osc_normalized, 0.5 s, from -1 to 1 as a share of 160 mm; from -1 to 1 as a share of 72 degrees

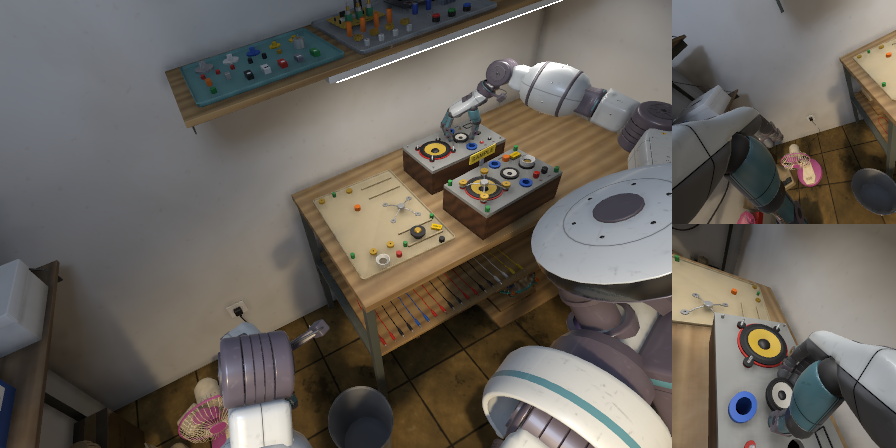R 786 -602 131, -1 -1 -100, 85 52 -1, 52, tips 22 21 153, 34 93 155, 9 93 155. L 513 456 293, 0 0 -100, -100 0 0, 119, tips 21 14 152, 30 -130 154, 6 -130 154. Base. Camera 130 503 944, 59 -42 -69, -69 -71 -16

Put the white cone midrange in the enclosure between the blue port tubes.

[0.000, 0.000, 0.000, 0.000, 0.000, 0.000, -0.02, -0.001, -0.047, 0.001, 0.001, 0.041, 0.001, 0.000, 0.047, 0.001, 0.000, 0.000, 0.000, 0.000, 0.000, 0.000, -1.00, 0.000, 0.000, 0.000, 0.000, 0.000, 0.000, 0.000, 0.000, 0.000, 0.000, 0.000, 0.000]
